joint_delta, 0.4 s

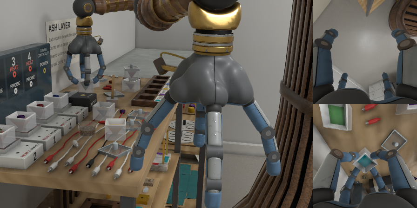R joints 47 57 -92 82 57 -83 -73, 719 -270 62, 0 0 -100, -34 94 0, 53, tips 0 -37 178, 36 0 178, 0 36 178, -36 0 178. L joints -5 51 96 114 -52 -100 -18, 336 654 139, 0 0 -100, 0 -100 0, 195, tips 0 110 179, 110 0 179, 0 -110 179, -110 0 179. Torso joints 481. Camera 407 1224 399, 2 -96 -27, -100 -2 3

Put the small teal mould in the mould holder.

R591495457685452435655485t500505498i493500498m500493498r506500497
